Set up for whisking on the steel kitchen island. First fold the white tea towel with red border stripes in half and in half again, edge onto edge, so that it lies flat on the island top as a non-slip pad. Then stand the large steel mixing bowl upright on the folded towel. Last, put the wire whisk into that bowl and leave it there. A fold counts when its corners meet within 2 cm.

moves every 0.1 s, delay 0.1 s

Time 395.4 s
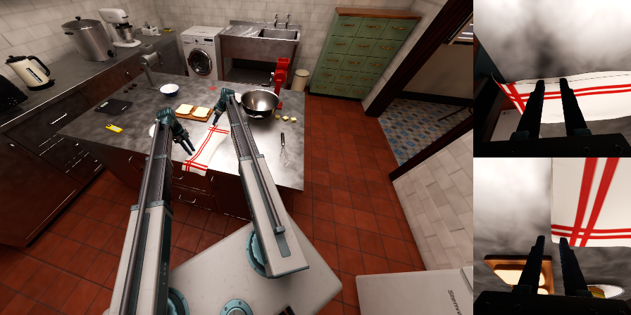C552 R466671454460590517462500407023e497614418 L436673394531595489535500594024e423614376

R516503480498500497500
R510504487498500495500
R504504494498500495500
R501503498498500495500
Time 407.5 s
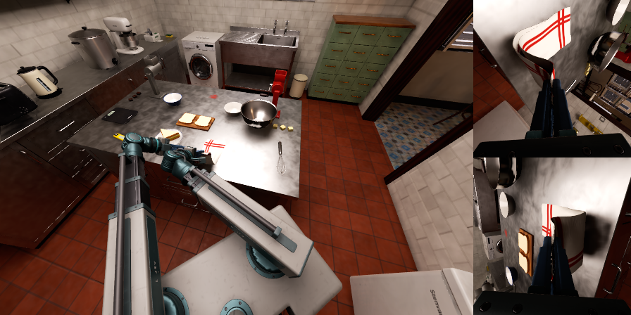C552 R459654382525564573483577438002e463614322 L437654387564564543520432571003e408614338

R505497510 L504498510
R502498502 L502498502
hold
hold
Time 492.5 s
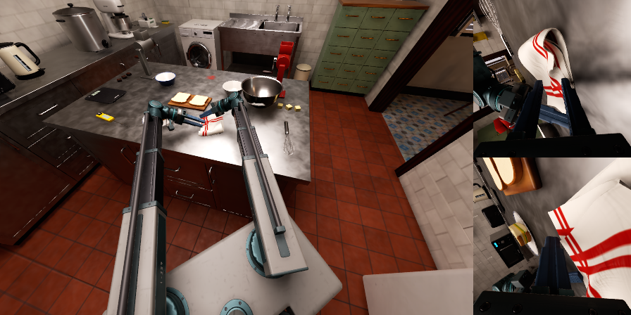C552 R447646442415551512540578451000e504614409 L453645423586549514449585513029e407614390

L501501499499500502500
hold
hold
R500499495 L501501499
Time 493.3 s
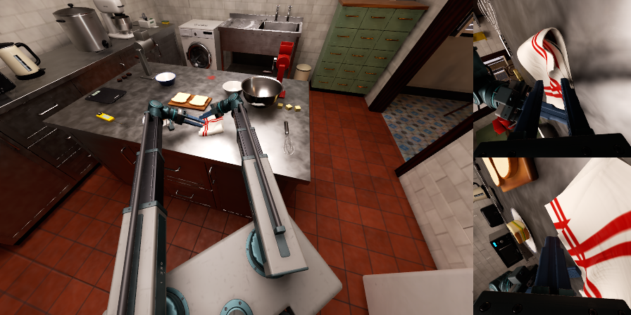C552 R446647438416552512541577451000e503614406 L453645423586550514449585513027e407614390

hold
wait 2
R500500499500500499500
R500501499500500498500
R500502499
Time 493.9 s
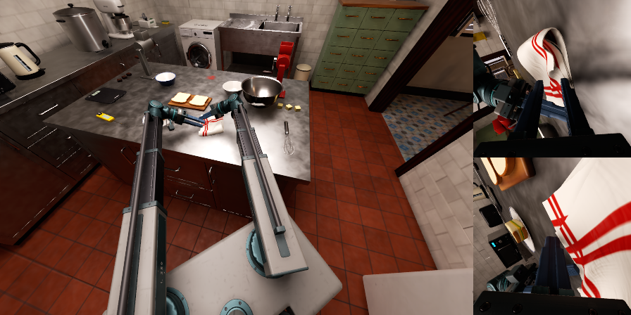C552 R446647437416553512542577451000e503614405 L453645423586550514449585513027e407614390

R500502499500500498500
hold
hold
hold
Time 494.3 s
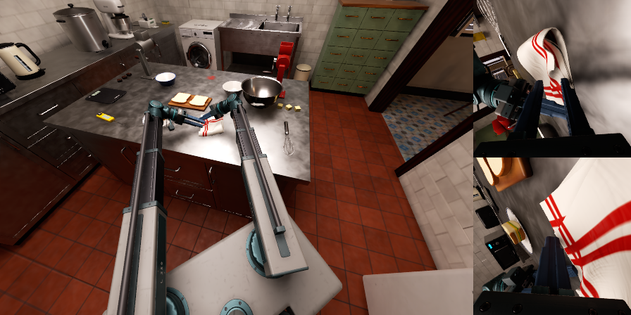C552 R446648437417555512543576451000e502614405 L453646423585550514448585513028e407614390

R500500500 L501502499
R500500502
R500500504
R500500506
R500500508
R500500509
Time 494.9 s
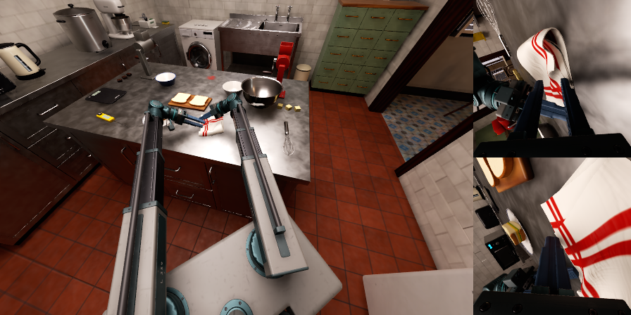C552 R446648439417555512543576451000e502614408 L453646423585550514448584513027e407614391

R500500509
R500500506
hold
hold
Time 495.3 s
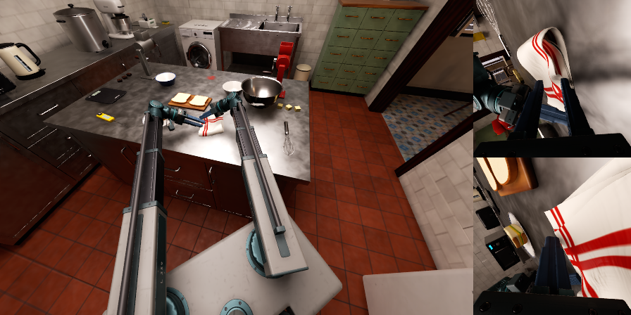C552 R446648442417555512543576451000e502614410 L453646423585550514448584513027e407614391

R500500503
R500500506
R500500508
R500500508
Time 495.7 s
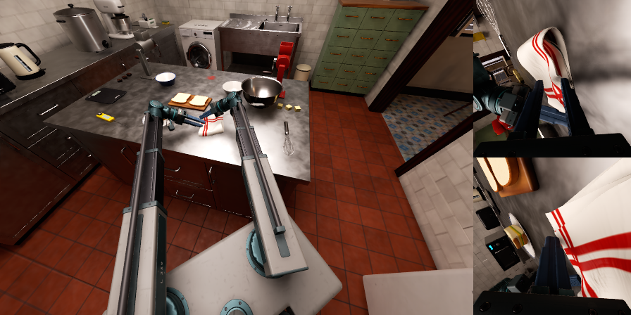C552 R446648443417555512543576451000e502614412 L453646423585550514448584513027e407614391

R500500508
R499500507
R500500505
hold
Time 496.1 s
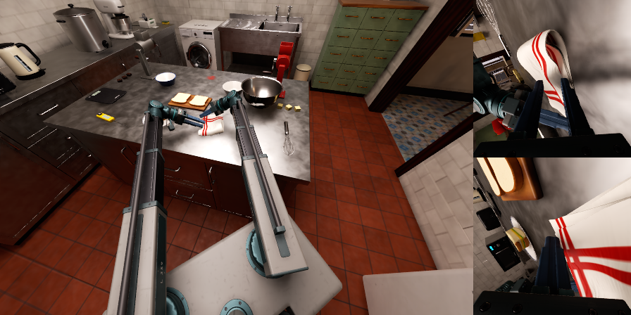C552 R446648446417555512543576451000e501614414 L453646423585550514448584513027e407614391

R500500501
hold
hold
R500500503
R500500505
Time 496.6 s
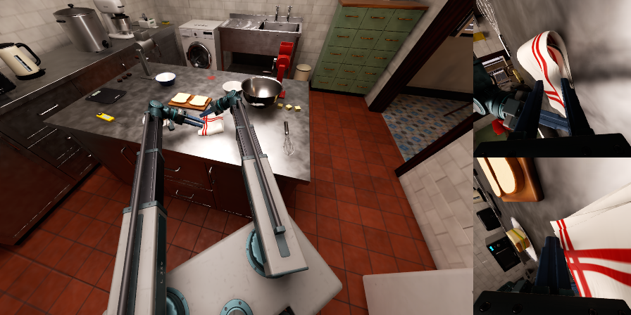C552 R446648446417555512543576451000e501614415 L453646423585550514448584513027e407614391

R499500506
R499500506
R500500505
R500500504
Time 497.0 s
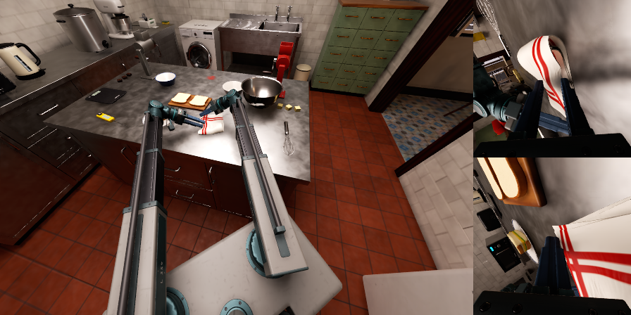C552 R445648449417555512543576451000e501614417 L453646423585550514448584513027e407614390

hold
hold
hold
hold
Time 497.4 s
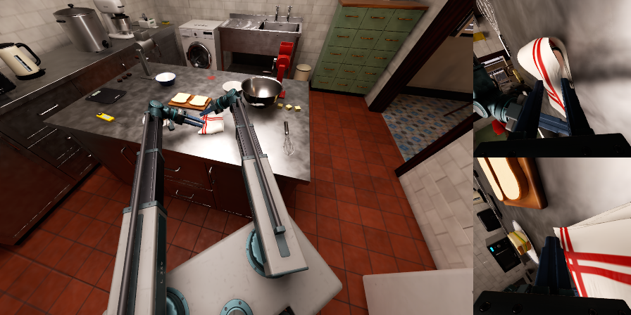C552 R445648449417555512543576451000e501614417 L453646423585550514448584513027e407614390

hold
L500499499500500500500
L500496499500500498500
L499493499500500497500
L497491499500500496500
L493490499497498495500
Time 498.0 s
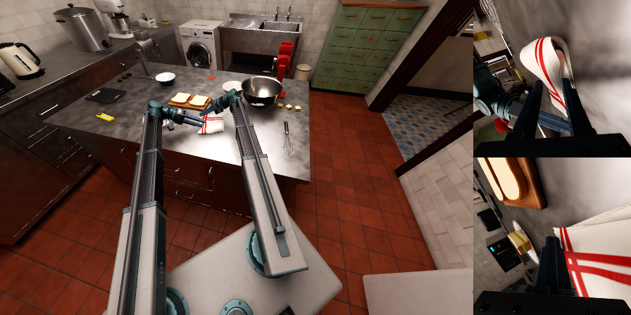C552 R445648449417555512543576451000e501614417 L453644423587547514451586513030e406614390

L487490499494496494500
L480490502489494494500
L476491506486493494506
L477492514488492494500
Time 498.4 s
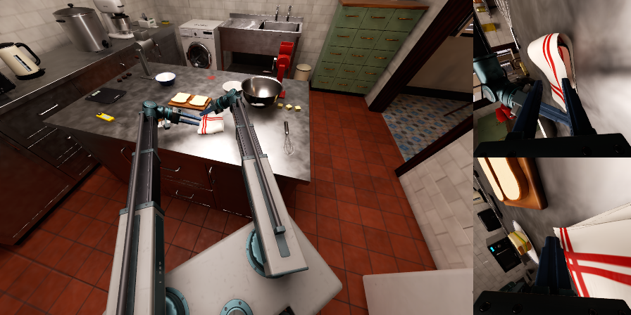C552 R445648449417555512543576451000e501614417 L446640424590542515458591499030e397614391

L481494520491491496500
L490497515495494498500
L497498505
hold
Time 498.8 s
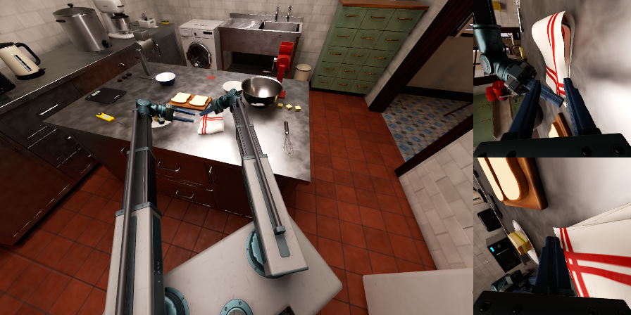C552 R445649449417555512543576451000e501614417 L440639430590540519463592485036e393614395

hold
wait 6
R500498500500500501500 L500498498
R500495500500500502500 L500498497500500500508
R501492500501500504500 L501496492500500499500
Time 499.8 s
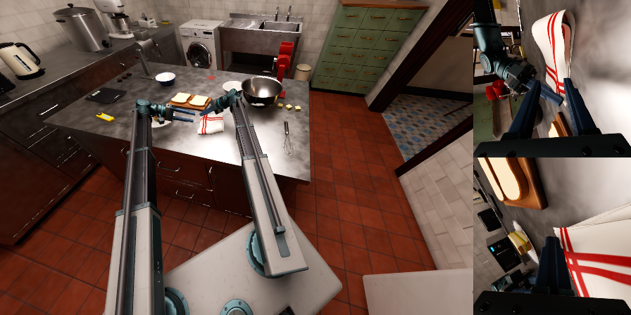C552 R445648449417554512542576451000e502614417 L440639430590539519463592485036e393614394

R502488500501500505500 L501494485501502498500
R504483502501500508500 L500492478501503497500
R506481504501500509500 L499491477501504497500
R508481506502500509500 L499493480501503497500
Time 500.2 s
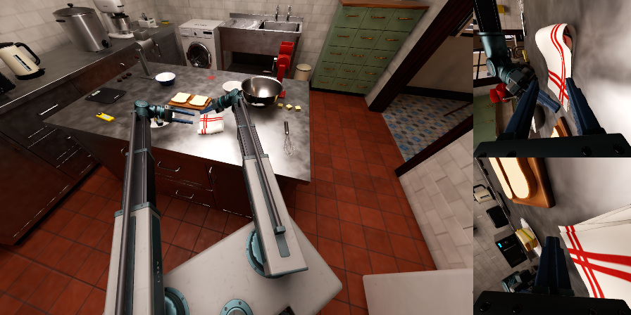C552 R447643450412546512535580452000e506614417 L440637423592537517465593486044e392614388

R508482506502500508500 L499495486
R505488504 L500496492
R502494501500500502500
L500498499
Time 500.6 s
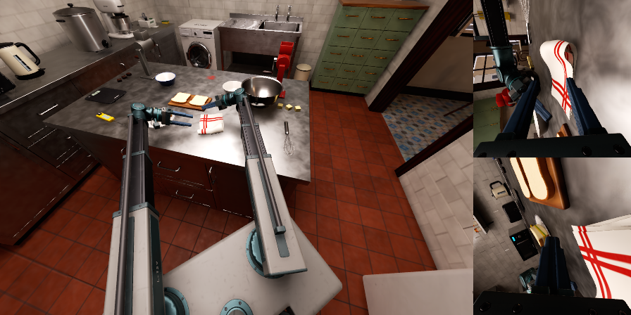C552 R449638452408538513528584453000e509614419 L440636418593534516467594488044e391614385

hold
hold
hold
R500498498
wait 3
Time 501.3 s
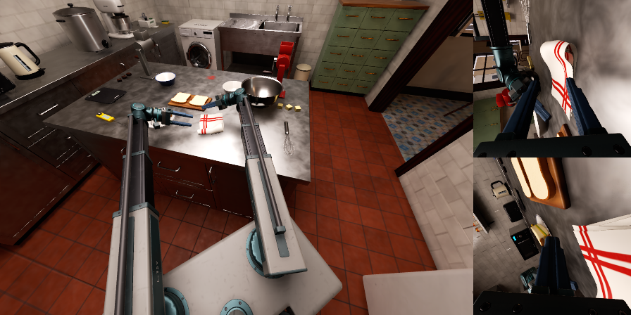C552 R449638452408538513528584453000e509614419 L440636418593534515467594488044e392614385

R500496499 L500496499
R500490499e499492500 L500490499e500492500
R500481498e500484500 L500481499e500484500
R500474498e500479500 L500474498e499479500
R500469499e501477500 L500469498e499477500
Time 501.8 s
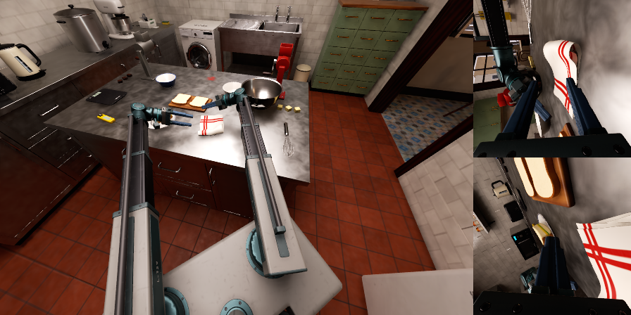C552 R449638452408538513528584453000e509613419 L440636418593534515467594488044e392613385

R500469499e501478500 L500469499e498478500
R500472499e500478500 L500472499e499478501
R500473499e499478500 L500474499e499478501
R499477499e499478501 L500477499e500478501
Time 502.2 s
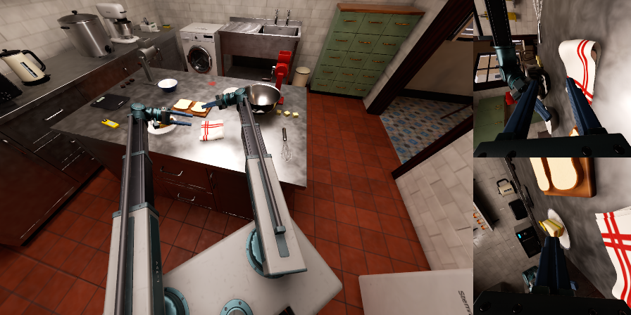C552 R449637452408536513527584453000e510614419 L440635418593533516469594488044e391614385

R499484499e498483500 L500484499e501483501
hold
hold
hold
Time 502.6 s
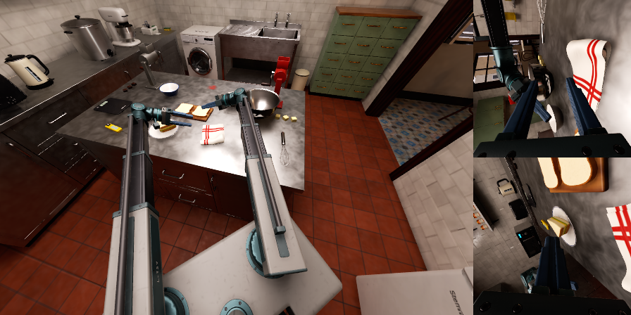C552 R449638452408538513528584453000e509614419 L440636418593535515467594488044e392614385

hold
hold
R503505494494506498500
R505513488487512495500
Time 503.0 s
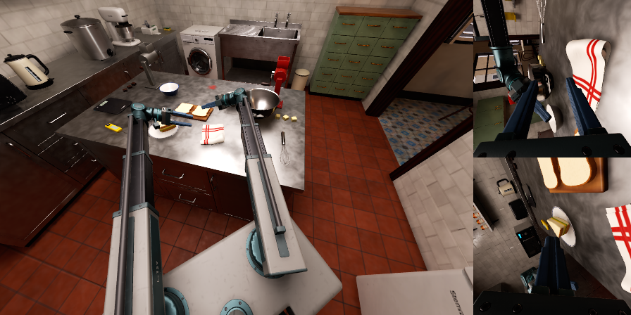C552 R450639451409540515527582449000e509614417 L440636418593534515467594488044e392614385

R506518482481517493500
R508522480478522493500
R509522479477526494500
R508520479478528495540
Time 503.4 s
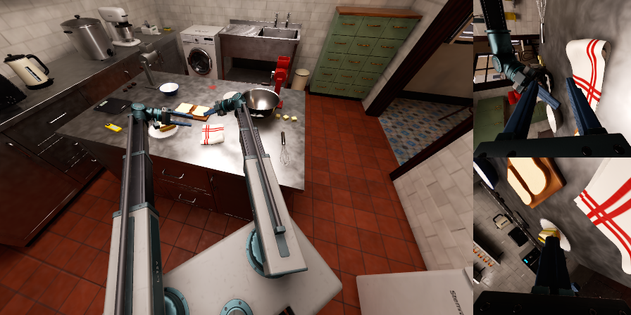C552 R453648444420554527513559421000e506614402 L440636418593534515467594488044e392614385

R508518480480528496540
R509516479482529497540
R509514479483531499540
R508511479485533501540
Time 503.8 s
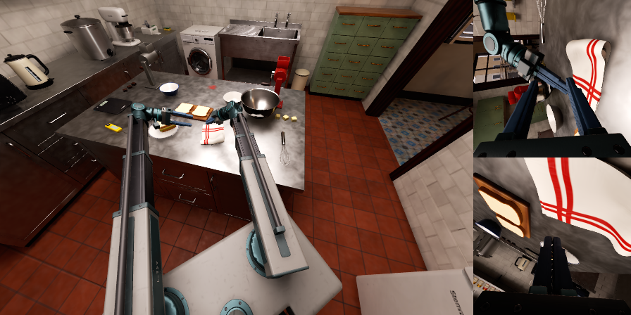C552 R457656435438566542477535409015e501614384 L440636418593534515467594488044e392614385

R509508479487533502540
R509506479489533504540
R509503479492534506535
R509500479494535507500
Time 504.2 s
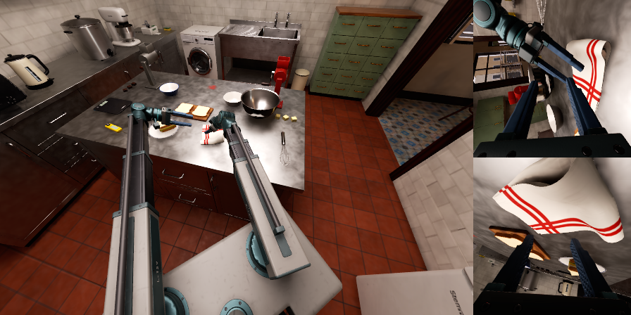C552 R460659426459571557434519428073e494614367 L440636418593534515467594488044e392614385

R509498479496534508500
R509495480498534510500
R509493480500533511500
R508493482501529510500
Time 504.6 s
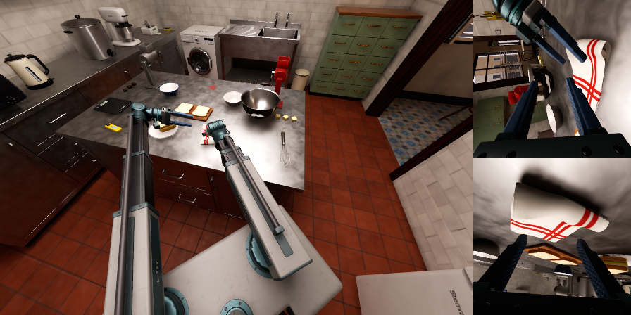C552 R464657418481569570405506468079e487614352 L440636418593534515467594488044e392614385

R505500488498518506500
R503508493494507501500
R501514496490501499500
R501516497489500498500
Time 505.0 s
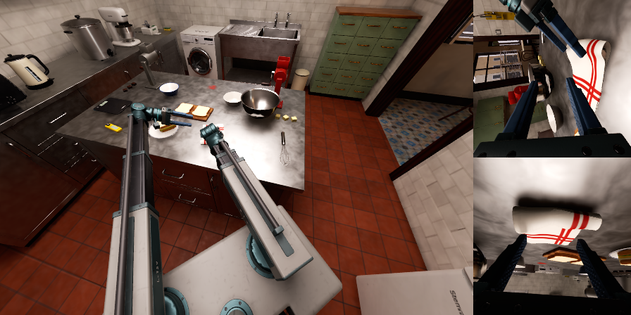C552 R465660414489574567401500484079e484614350 L440636418593534515467594488044e392614385

R501516497488500498500
R500514496488500498500
R500512497489499498500
R501509498491500499500
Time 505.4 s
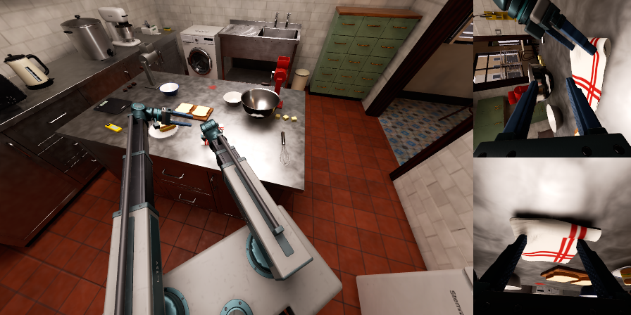C552 R466667413492584553401501483079e482614358 L440636418593534516467594488044e392614385

R501507498493500499500
R500504498495500499500
hold
R500500499499500500500
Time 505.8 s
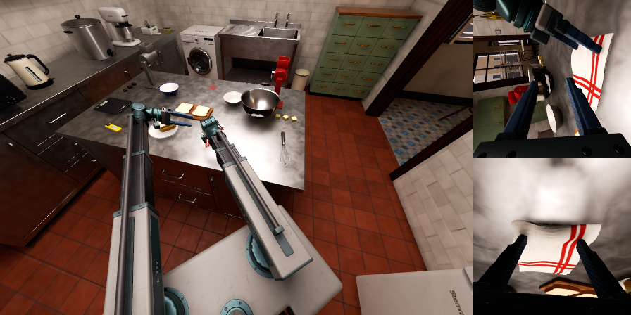C552 R466669413493588546401500483079e481614362 L440636418593534515467594488044e392614385

hold
hold
hold
R500496499503500500500
R500493499506500501500
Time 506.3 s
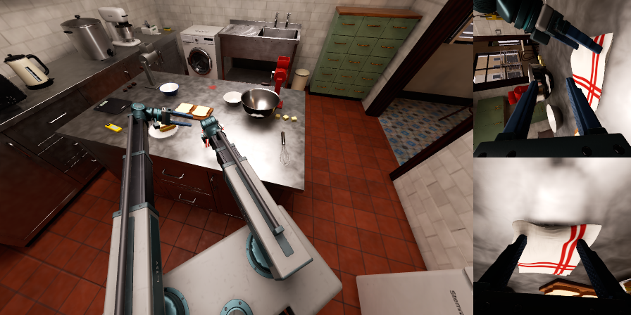C552 R466670413493588546401500483079e481614361 L440636418593534515467594488044e392614385

R501489498509500502500
R502486499511500502490
R502485499511500502460
R502486499510500502460
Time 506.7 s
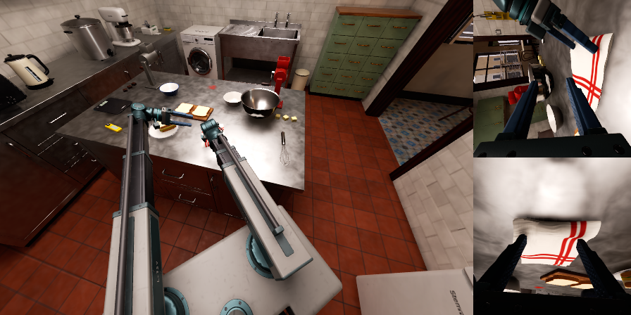C552 R466665413491581557401500483079e483614354 L440636418593534515467594488044e392614385

R502489499507500501460
R502492500505500501500
R501495500
R501498499501500500460
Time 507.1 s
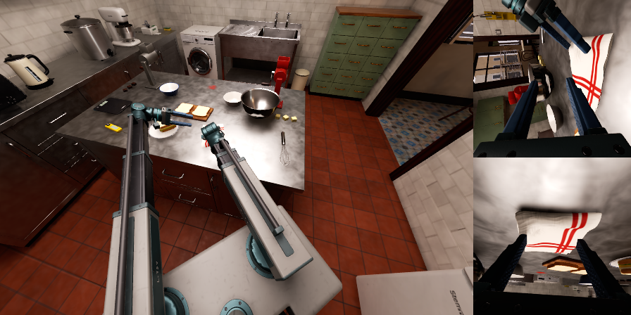C552 R467662413489576565401500483066e485614350 L440636418593534515467594488044e392614385

R500499499500500500467
hold
hold
hold
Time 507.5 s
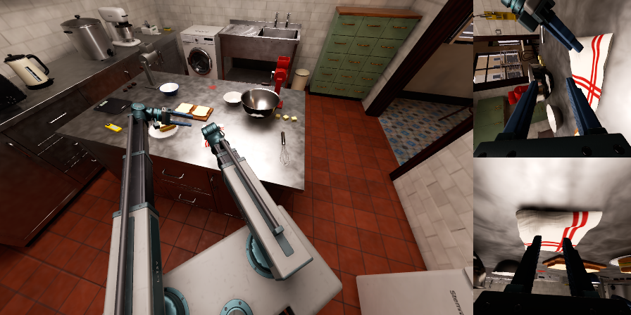C552 R467662413489576564401500483025e485614350 L440636418593534515467594488044e392614385

hold
R506499497500500500506
R512500495499500500500
R512504495496500499500
R507508497493500499500
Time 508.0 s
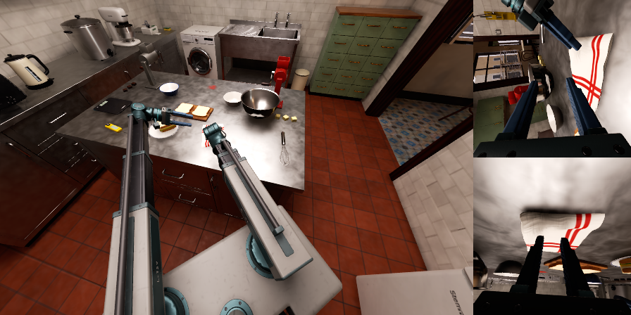C552 R470662412489577563401500483026e487614350 L440636418593534515467594488044e392614385

R502510499491500499500
R501511500491500498500
R500509500491500498500
R500508499492500499500
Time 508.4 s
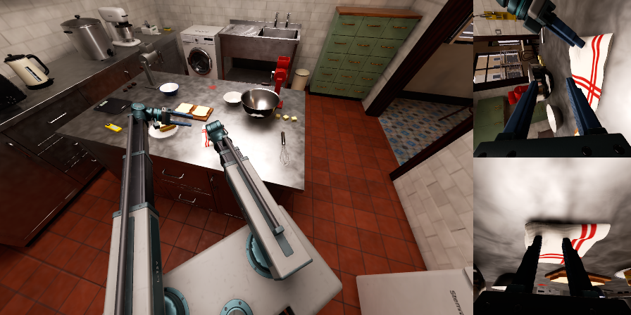C552 R471667412491584553401500483031e486614357 L440636418593534515467594488044e392614385

R500506499494500499500
R500504499496500499500
hold
R500500499499500500500
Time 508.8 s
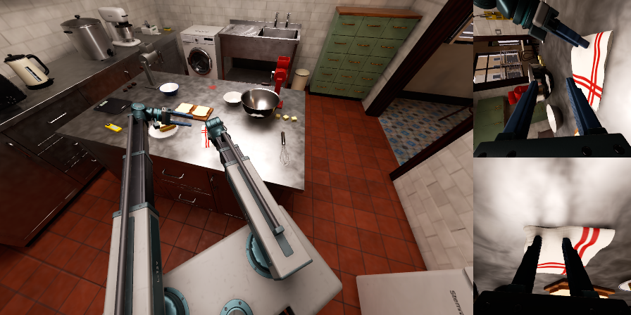C552 R471670412493589546401500484032e485614360 L440636418593534515467594488044e392614385

hold
R500499499
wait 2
R500496499503500501500
R500492499506500501500
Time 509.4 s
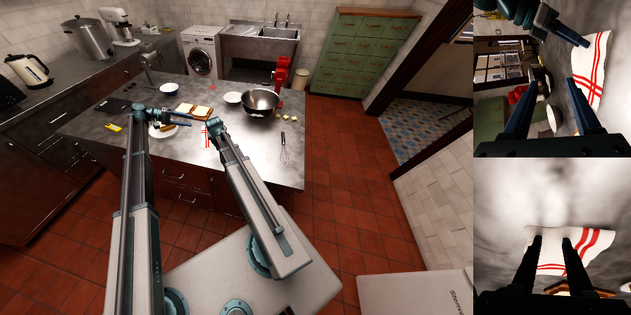C552 R471670412493589546401500484032e486614360 L440636418593534515467594488044e392614385

R501488498510500501500
R500484499512500502500
R499480501514500503500
R498479503515498502492
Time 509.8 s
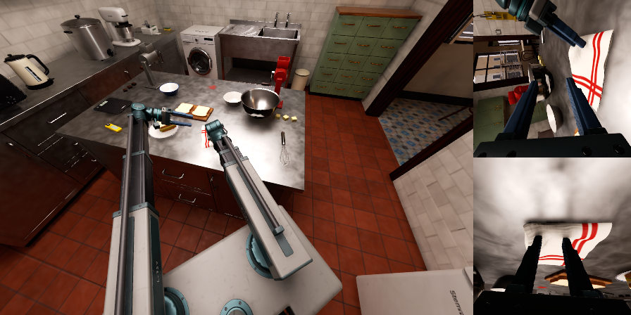C552 R471665412490581558401500483031e487614351 L440636418593534515467594488044e392614385

R493484509511491500500
R488491516506482498500
R485494521504476498500
R483493522504472500500
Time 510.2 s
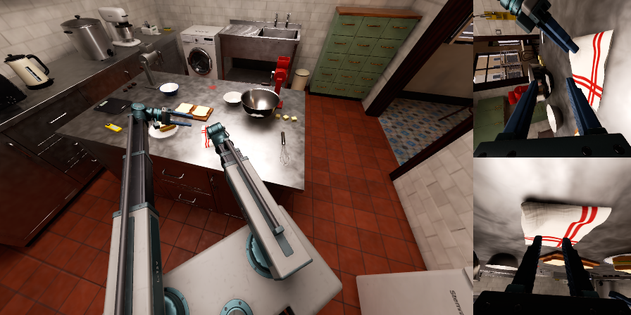C552 R467660417479573565406504466023e490614355 L440636418593534515467594488044e392614385

R483494522503471502500
R484495522500470504500
R484498521497470504500
R484499520495470504500
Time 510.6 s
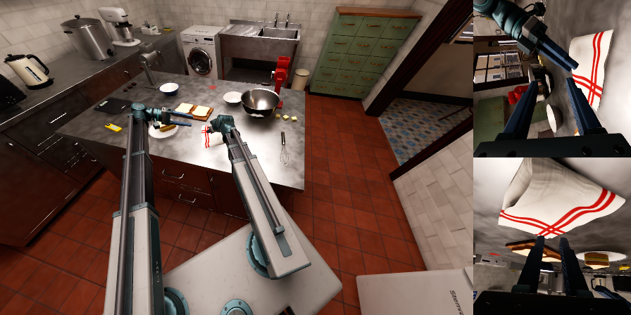C552 R460658427451571551429501430023e498614374 L440636418593534516467594488044e392614385

R484501519493470503500
R485501519492471502500
R484502520493471500500
R484504520495471497500
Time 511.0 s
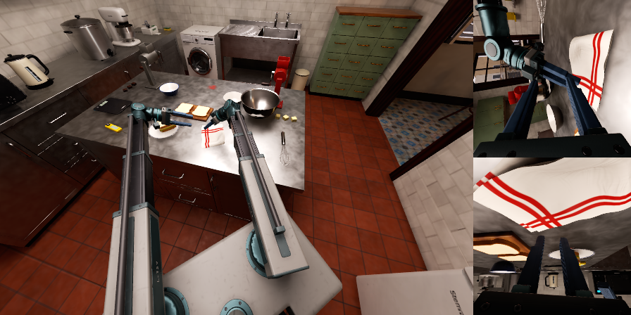C552 R453660436433572517465490407023e499614404 L440636418593534516467594488044e392614385

R484507520498471494500
R484508520500472493500
R486503517502477497500
R490497512502484501500
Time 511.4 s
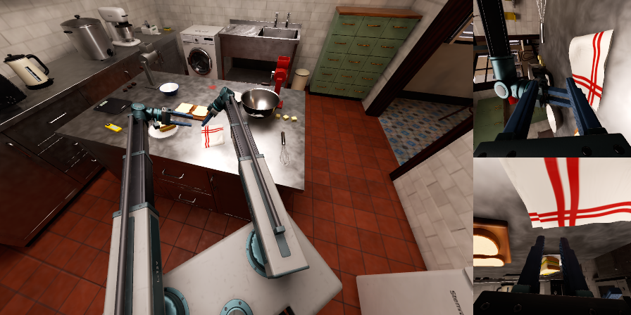C552 R446663445438578488506489401023e489614430 L440636418593534515467594488044e392614385

R495496505501492502500
hold
R500498499500500500500
R500498499
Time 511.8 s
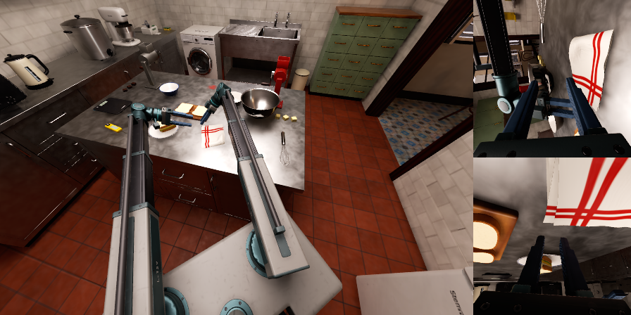C552 R444663447439577482517490402023e488614434 L440636418593534516467594488044e392614385

R500499499501501499500
R498505496504506496500
R496510494506512492500
R496512494505515489500
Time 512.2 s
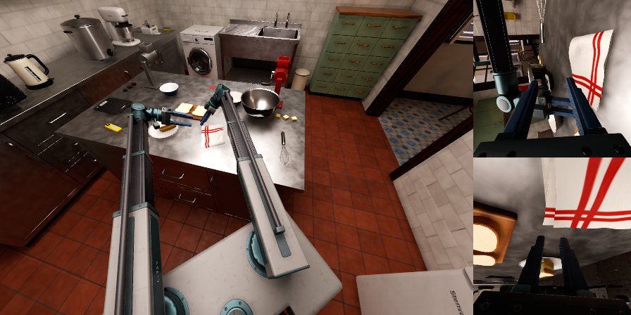C552 R443665446443581491508494400023e485614428 L440636418593534515467594488044e392614385

R498512496502515488500
R499509498501510490500
R500506500500503493500
R500503500500500495500
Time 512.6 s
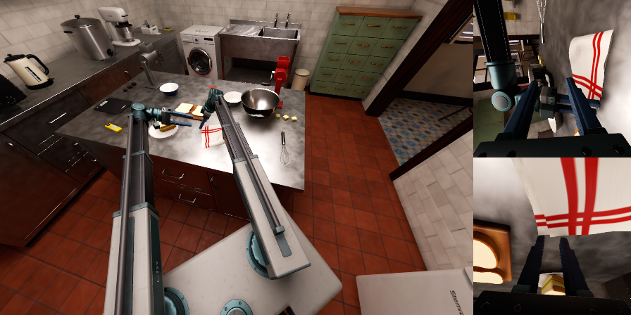C552 R443670446454589500492496400023e479614422 L440636418593534515467594488044e392614385

R500502499500500496500
hold
hold
hold
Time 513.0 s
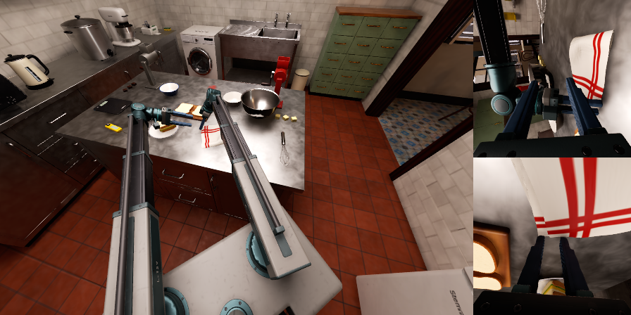C552 R443671446457590500492497400024e477614422 L440636418593534516467594488044e392614385

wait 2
R500499499499500499490
R500499500
R500499501
R501499502499499500500
R501499502498499500497
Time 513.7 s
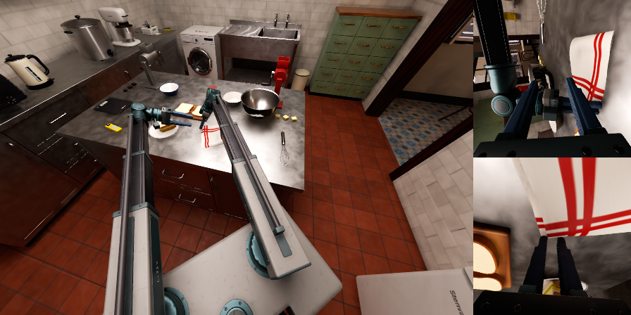C552 R443671447458591500492496400014e477614423 L440636419593534516467594488044e391614385

hold
R501499501
hold
hold
hold
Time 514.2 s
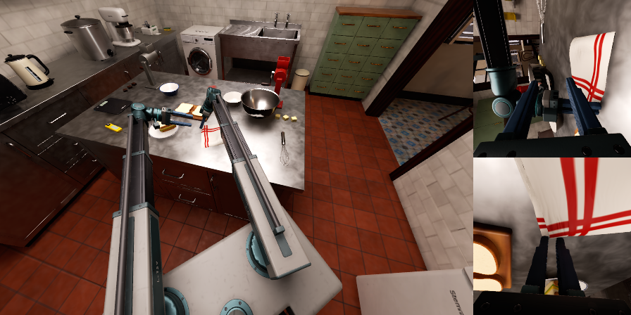C552 R443671447458591498493494400012e477614425 L440636419593534516467594488044e392614386

R501496501500500503500
R501492501500501507500
R501487500500501511500
R501483498502501513512
R502481500505500514500
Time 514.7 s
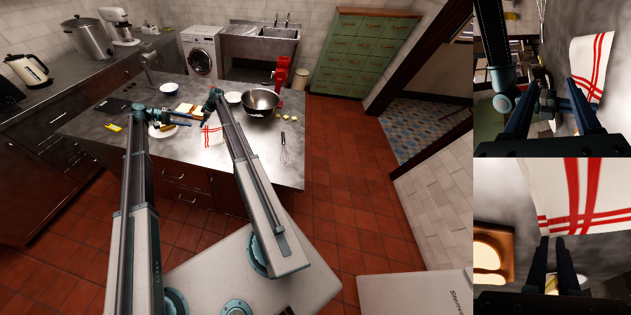C552 R443668447448585499492494400011e484614423 L440636418593534515467594488044e392614385

R503480501507500514500
R503482501505501511500
R504486500503501508500
R502491500501500505500
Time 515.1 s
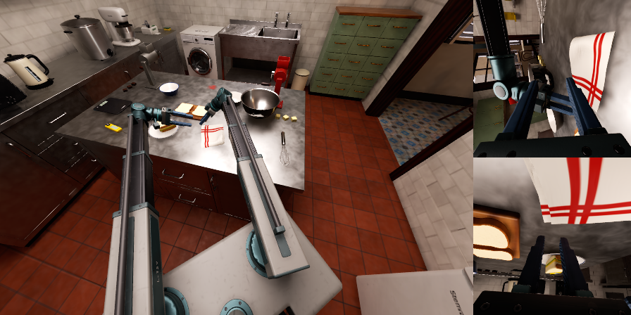C552 R444661448434575505492500400023e492614420 L440636418593534515467594488044e392614385

hold
R500498499
hold
hold
R500495499 L500495499
